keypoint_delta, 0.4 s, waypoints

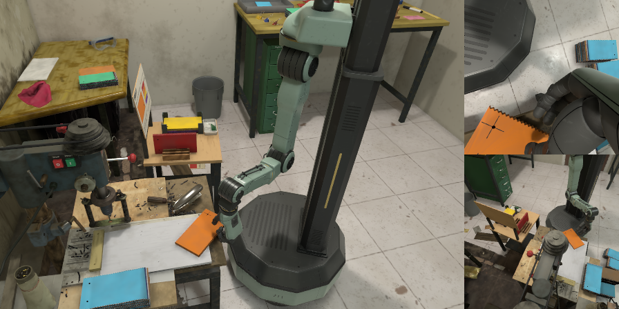R -16 1059 876, -53 75 39, 57 66 -49, 38, tips 20 27 149, 31 85 150, 8 85 150, -13 48 80. Base. Camera 1561, 2 62 79, 100 -3 0

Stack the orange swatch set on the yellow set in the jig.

R501520487481494483495502492t500500500i500500500m500500500r500500501 B500500500
